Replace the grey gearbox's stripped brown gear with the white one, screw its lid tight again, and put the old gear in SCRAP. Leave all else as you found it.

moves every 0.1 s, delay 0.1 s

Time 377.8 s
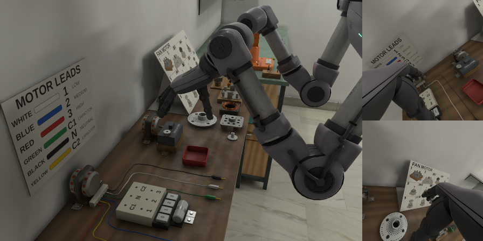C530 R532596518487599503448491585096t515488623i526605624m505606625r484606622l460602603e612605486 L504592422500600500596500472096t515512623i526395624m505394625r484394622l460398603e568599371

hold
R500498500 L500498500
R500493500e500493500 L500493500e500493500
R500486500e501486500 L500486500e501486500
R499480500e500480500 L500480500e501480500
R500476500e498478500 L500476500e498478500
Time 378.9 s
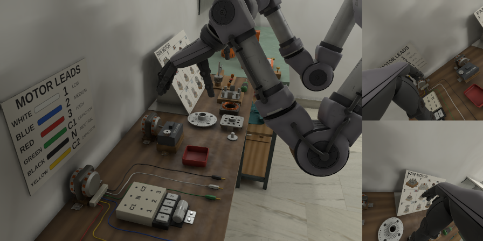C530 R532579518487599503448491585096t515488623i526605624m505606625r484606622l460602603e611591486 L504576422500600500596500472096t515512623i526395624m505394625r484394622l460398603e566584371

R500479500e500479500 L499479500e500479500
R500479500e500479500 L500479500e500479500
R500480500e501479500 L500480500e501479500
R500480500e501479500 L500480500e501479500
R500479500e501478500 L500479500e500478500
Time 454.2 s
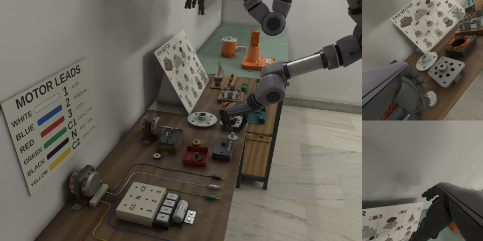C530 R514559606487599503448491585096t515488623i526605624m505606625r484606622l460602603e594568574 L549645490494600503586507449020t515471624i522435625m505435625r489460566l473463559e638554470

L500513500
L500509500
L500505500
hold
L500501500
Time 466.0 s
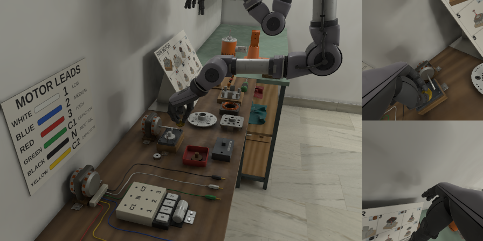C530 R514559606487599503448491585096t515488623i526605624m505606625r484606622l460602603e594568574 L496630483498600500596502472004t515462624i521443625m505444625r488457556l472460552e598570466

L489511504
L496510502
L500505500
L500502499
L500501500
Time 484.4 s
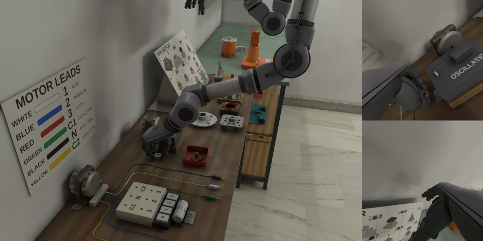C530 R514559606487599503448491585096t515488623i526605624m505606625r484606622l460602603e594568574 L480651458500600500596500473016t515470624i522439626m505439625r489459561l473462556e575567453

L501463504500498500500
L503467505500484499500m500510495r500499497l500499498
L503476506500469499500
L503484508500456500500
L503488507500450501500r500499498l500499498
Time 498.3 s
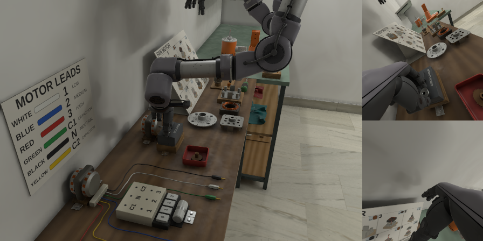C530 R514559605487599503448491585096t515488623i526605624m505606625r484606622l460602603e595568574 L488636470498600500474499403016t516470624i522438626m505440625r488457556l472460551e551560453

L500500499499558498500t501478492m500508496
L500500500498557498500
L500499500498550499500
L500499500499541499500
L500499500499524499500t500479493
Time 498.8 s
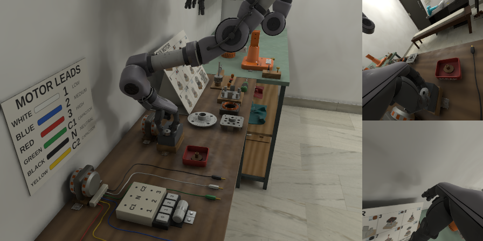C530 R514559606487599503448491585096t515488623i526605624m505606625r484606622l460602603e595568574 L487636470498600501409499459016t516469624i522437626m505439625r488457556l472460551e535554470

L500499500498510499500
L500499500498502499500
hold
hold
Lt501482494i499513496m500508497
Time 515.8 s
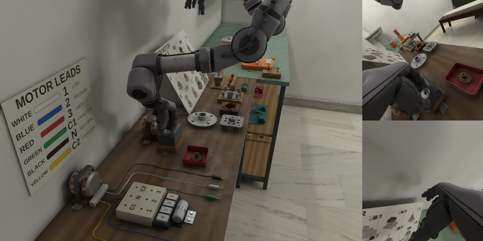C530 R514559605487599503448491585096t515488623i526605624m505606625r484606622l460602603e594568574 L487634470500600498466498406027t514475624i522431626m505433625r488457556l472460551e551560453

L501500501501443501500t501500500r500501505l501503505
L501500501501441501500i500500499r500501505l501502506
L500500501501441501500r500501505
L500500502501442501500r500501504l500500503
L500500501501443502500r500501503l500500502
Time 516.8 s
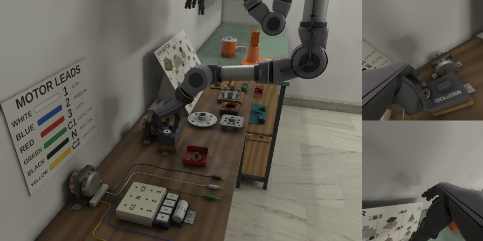C530 R514559606487599503448491585096t515488623i526605624m505606625r484606622l460602603e594568574 L488635470502600500600498501028t515475624i522431625m505431625r489460566l473462559e590570459

L499499501499443501500
L498499501498442501500
L498500500498443500500
L498500501499442500500
L499499501499443500500
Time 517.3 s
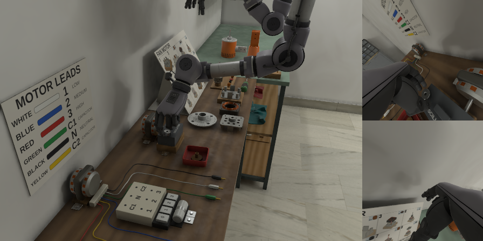C530 R514559606487599503448491585096t515488623i526605624m505606625r484606622l460602603e594568574 L488635470501600501551499586028t515475624i522431625m505431625r489460566l473462559e582571479

L499499500499443500500
L499500500499443499500
L499501499499443499500
L499502499500446499500
L500503499500455499500
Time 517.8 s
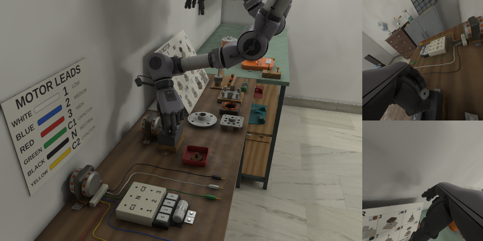C530 R514559606487599503448491585096t515488623i526605624m505606625r484606622l460602603e594568574 L487635470499600501454499589028t515475624i522431625m505431625r489460566l473462559e556564487

L501503499500469499500
L501503500500484499500
L501501500
hold
Lt501496499i500501500m500502499
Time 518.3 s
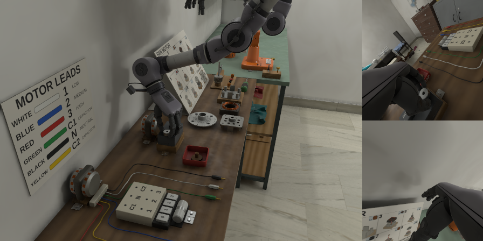C530 R514559606487599503448491585096t515488623i526605624m505606625r484606622l460602603e594568574 L487636470500600500424500565028t515475624i522431625m505431625r489460566l473462559e543558486

Lt500500501i500500501m500501500
Lt500497500i500503500m500505500
Lt500498501i500504501
Lt500496500i499505500m500505500
Lt500496500i500505500m500505500
Lt500501500i499507500m500501500
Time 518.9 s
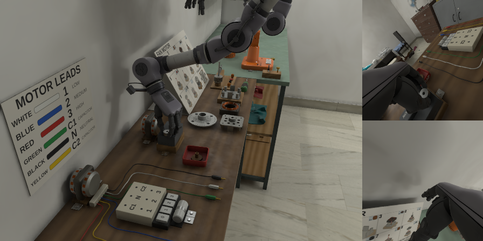C530 R514559606487599503448491585096t515488623i526605624m505606625r484606622l460602603e594568574 L487636470500600500424500565021t515472625i522435626m505436625r489460566l473462559e543558486

Lt500501500m500499500
Lt501490498i500504499m500505498
Lt503473491i499510496m500512495r500500498l500500498
Lt505460482i499517492m500519491r500500497
L500501501500501500500t503467486i499516493m500515493l500500497
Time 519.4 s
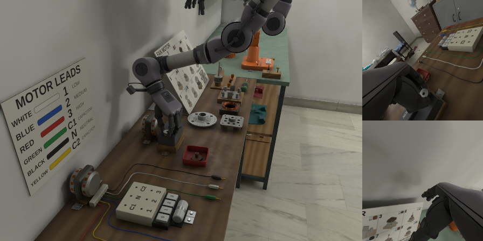C530 R514559606487599503448491585096t515488623i526605624m505606625r484606622l460602603e594568574 L487636470500600500424500565016t515470624i522438626m505438625r489460565l473462558e543558486

L500500500500507500500t503472488i499514494m500514494r500500497
L500500500500517500500r500500497l500500498
L500501500500534500500l500500498
L500501500500548500500r500500497l500500498
L500500500500554500500t503469486i499516494m500516492l500500498
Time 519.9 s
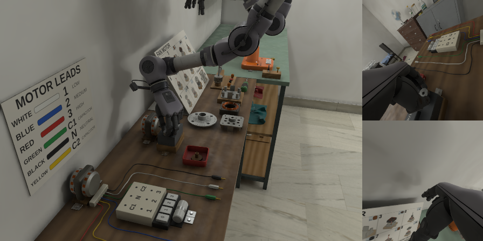C530 R514559606487599503448491585096t515488623i526605624m505606625r484606622l460602603e594568574 L487636470500600501451499587015t515469624i522438625m505438625r489460561l473462555e549561487

L500500500500555500500t504465484i499518493m500518491r500499497l500499498
L500501500500557501500t505462481i498520492m500520490l500499498
L501501500500556501500r500499498l500499498
L501501500500557501500r500499498
L500501500500556501500l500499499
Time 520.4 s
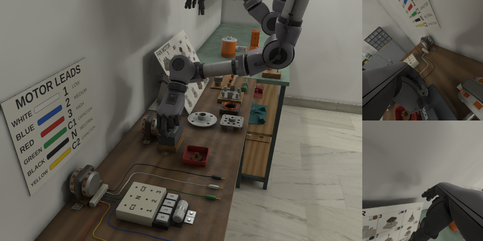C530 R514559606487599503448491585096t515488623i526605624m505606625r484606622l460602603e594568574 L487636471501600500547499588015t515469624i522439625m505439625r488458557l473461552e575570483

L500501500500556501500
L500501500501557500500
L500501500501555500500
L500501499501555500500
L500501499501553500500
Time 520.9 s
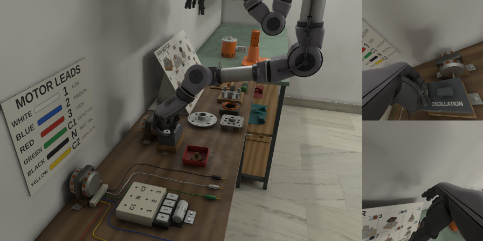C530 R514559605487599503448491585096t515488623i526605624m505606625r484606622l460602603e594568574 L488636471501600499600499509015t515469624i522439625m505439625r488458556l472461551e590571466

L500501499501554500500
L500501499501556500500
L500501500501556500500
L500501500501557499500
L500501500500557499500
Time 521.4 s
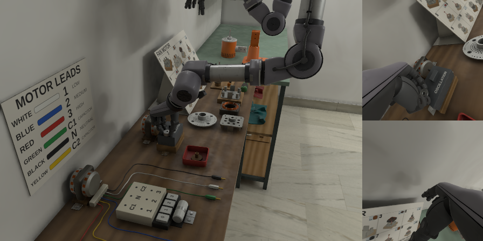C530 R514559605487599503448491585096t515488623i526605624m505606625r484606622l460602603e594568574 L488636471500600499554499416015t516469624i522439625m505439625r488458556l472461551e576565444

L500501500500557499500
L500501499501557499500
L499501500501553499500
L500501500500548499500t503461480m500518490r500499500l500499499
L500501500500541499500
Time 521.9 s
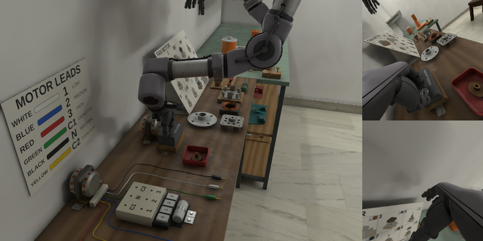C530 R514559605487599503448491585096t515488623i526605624m505606625r484606622l460602603e594568574 L488636470499600500471500404015t517469624i522439625m505439625r488458556l472461551e555561450

L500501500500538499500
L501501500499535500500
L501501501499533500500
L501501500499532500500t500462481i498521491
L501501500499531500500
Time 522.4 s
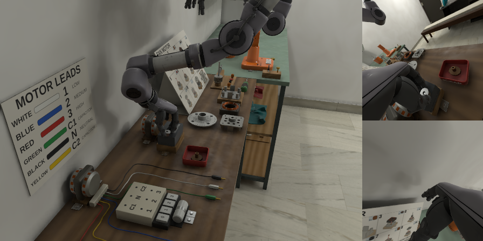C530 R514559606487599503448491585096t515488623i526605624m505606625r484606622l460602603e594568574 L487636470500600501417500445015t519468624i522438625m505439625r488457556l472460550e536554467

L500501500499530500500
L500501500499527500500
L500501500499519500500
Lt496463481
hold
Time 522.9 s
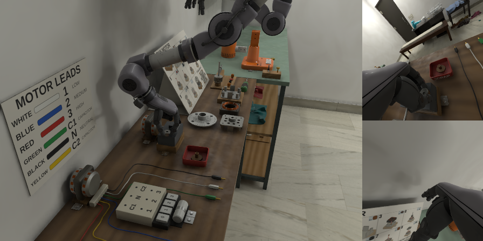C530 R514559606487599503448491585096t515488623i526605624m505606625r484606622l460602603e594568574 L488636470500600501402500478014t521468624i522438625m505439625r488457556l472460550e532551475

Lt494463481
Lt494467485i499517494m500516493
Lt496486496i500507498m500507498
Lt500501500i500499500m500499500
hold
Lt500501500i500499500
L500495501500497500500m500499500
L500487500500493500500t499502500i500498500m500498500
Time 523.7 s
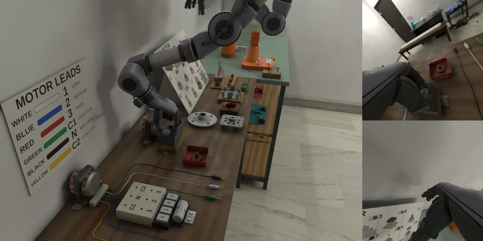C530 R514559606487599503448491585096t515488623i526605624m505606625r484606622l460602603e594568574 L488636470500600500402500479018t522470624i522436625m505437625r488457556l472460550e532552475

L502478499500487500500t498506500i501494500m500494500r500501502l500501502
L504472497500483501500t496510500i501490500m500491500r500502506l501502505
L509474493502475503500t495511500i501488500m500489500r500503507l501503506
L513477489504465507500t496511500i501489500m500488500r500502507l501502505
L519480485506458509500t497511500i501489500m500488500r500501505l500501504
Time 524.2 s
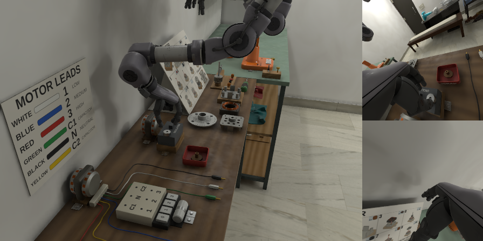C530 R514558606487599503448491585096t515488623i526605624m505606625r484606622l460602603e594568574 L489625469496600501414497449039t517480624i523425625m505427625r489460562l473462556e549560457

L523481485508456510500t498511500i501489500m500488500l500500503
L524480485509455510500t499508500
L526479485509453511500i500497500m500496500
L525481486508454511500
L523482488508457510500
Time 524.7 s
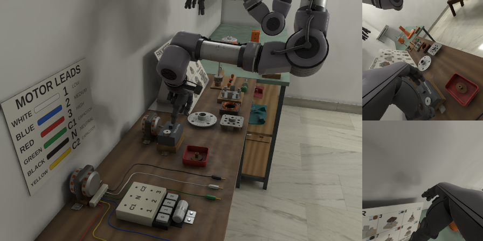C530 R514559605487599502448491585096t515488623i526605624m505606625r484606622l460602603e594568575 L499615461477597500470493405064t515492624i524413625m505413625r489460566l473463559e577552422

L518485491507465509500
L512489494506475507500
L506494498504486504500
L502497499
L500499499500499501500
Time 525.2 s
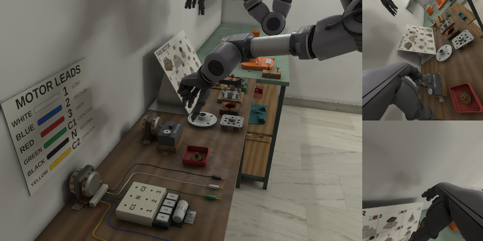C530 R514559606487599503448491585096t515488623i526605624m505606625r484606622l460602603e594568574 L507608457467594495524503403064t515493624i524413625m505413625r489460566l473463559e594532403

hold
hold
hold
hold
hold
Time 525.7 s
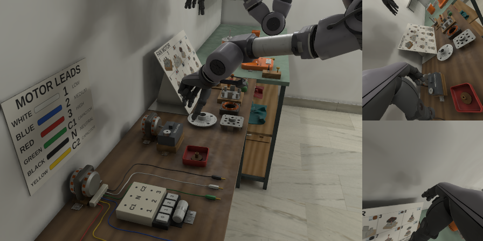C530 R514559606487599503448491585096t515488623i526605624m505606625r484606622l460602603e594568574 L507608457466594494524503403064t515493624i524413625m505413625r489460566l473463559e594532402

hold
hold
hold
hold
hold
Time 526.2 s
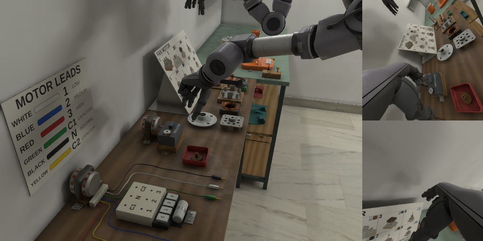C530 R514559606487599503448491585096t515488623i526605624m505606625r484606622l460602603e594568574 L507608457466594494524503403064t515493624i524413625m505413625r489460566l473463559e594532402

done
